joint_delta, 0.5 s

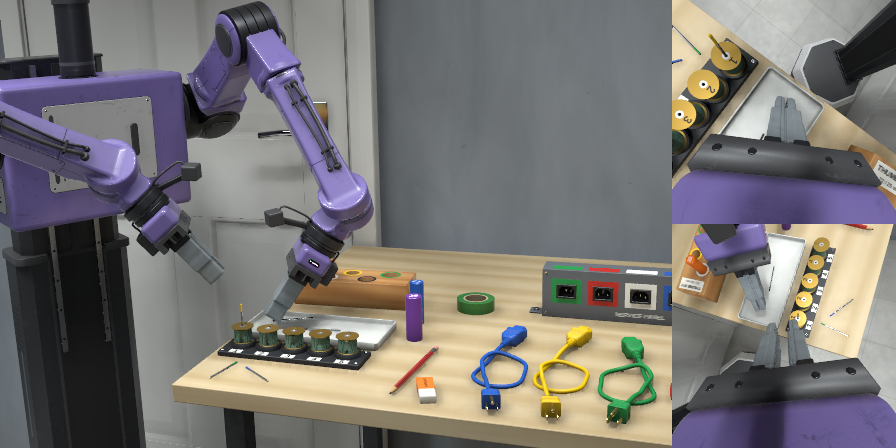R joints 120 32 54 120 72 29 28, 470 19 901, 33 55 -77, 86 -50 0, 16. L joints 126 -11 -6 93 70 -74 50, 470 125 811, -29 -50 -82, -87 50 0, 2. Torso joints 680. Camera 1689 -613 1298, -79 56 -24, 59 81 -4

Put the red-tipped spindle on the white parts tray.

R500500500499501500499500 L486501500497499511489511
